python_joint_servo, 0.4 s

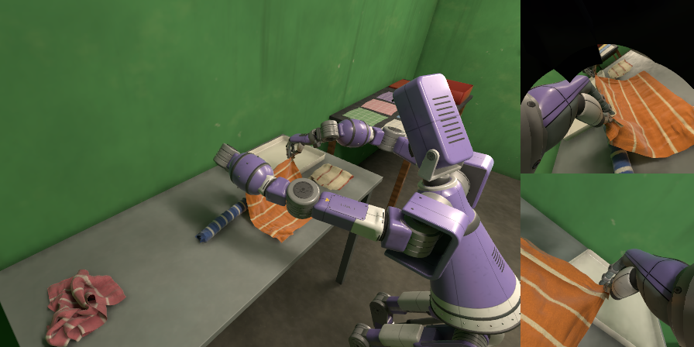R joints 115 33 -77 92 46 -69 56, 674 -87 1003, 23 3 -97, 97 9 23, 0, tips 15 52 120, 25 55 126, 4 56 126, -12 49 122. L joints 121 24 -71 25 122 -95 -83, 644 184 1009, 0 -20 -98, -1 98 -20, 0, tips 12 -42 124, 21 -48 125, 4 -50 126, -13 -47 122. Torso joints 373. Base. Camera 18 922 1702, 53 -64 -56, -75 -66 5
right.servo_j([2.013, 0.581, -1.337, 1.598, 0.797, -1.209, 0.974])
right.gripper.move(0.000)
right.move_thumb(0.015, 0.052, 0.120)
right.move_index(0.025, 0.055, 0.126)
right.move_middle(0.004, 0.056, 0.126)
right.move_ring(-0.012, 0.049, 0.122)
left.servo_j([2.109, 0.423, -1.239, 0.436, 2.121, -1.664, -1.457])
left.gripper.move(0.000)
left.move_thumb(0.012, -0.042, 0.124)
left.move_index(0.021, -0.048, 0.125)
left.move_middle(0.004, -0.050, 0.126)
left.move_ring(-0.013, -0.047, 0.122)
torso.move(0.373)
base.move(0.000, 0.000, 0.000)

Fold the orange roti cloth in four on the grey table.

right.servo_j([2.009, 0.583, -1.337, 1.601, 0.783, -1.201, 0.977])
right.move_thumb(0.019, 0.069, 0.109)
right.move_index(0.020, 0.038, 0.117)
right.move_middle(0.005, 0.044, 0.120)
left.servo_j([2.112, 0.407, -1.239, 0.401, 2.118, -1.673, -1.475])
left.move_thumb(0.019, -0.074, 0.107)
left.move_index(0.018, -0.030, 0.116)
left.move_middle(0.005, -0.039, 0.120)
left.move_ring(-0.013, -0.046, 0.122)
